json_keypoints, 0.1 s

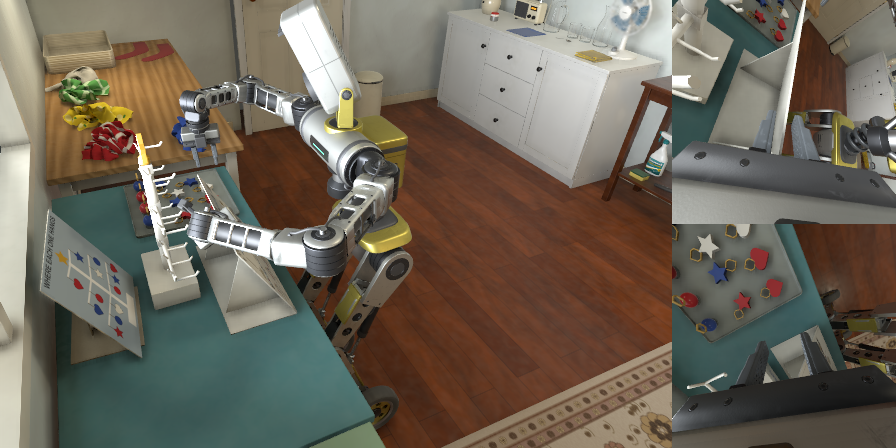R 351 -346 252, -9 -5 -99, -97 25 7, 45. L 401 48 258, -36 -71 -61, -86 0 50, 23. Base. Camera 612 1111 1026, -37 -73 -58, -90 43 2
{"right": {"points": [361.5, -339.5, 371.6, 382.7, -354.0, 249.9, 319.6, -337.5, 254.5]}, "left": {"points": [443.9, 133.0, 331.2, 382.1, 48.3, 268.9, 419.6, 48.2, 247.0]}, "base": [0.0, 0.0, 0.000]}

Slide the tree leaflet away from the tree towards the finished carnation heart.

{"right": {"points": [361.6, -339.4, 371.4, 382.7, -353.9, 249.7, 319.6, -337.4, 254.3]}, "left": {"points": [443.8, 133.3, 331.2, 384.7, 48.4, 267.4, 417.0, 48.4, 248.5]}}
